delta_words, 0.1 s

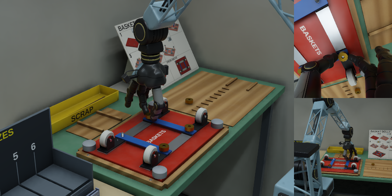R 15 636 1330, 0 100 1, -50 -1 87, 27, tips 0 -26 176, 30 98 176, 0 24 178, -30 95 176. Base. Camera 695, 0 40 91, 100 -1 0

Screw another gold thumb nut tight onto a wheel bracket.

R right 1 up 15 away 2 cw 1 open 5t500496500i500502499m500504500r500502499 B500500500
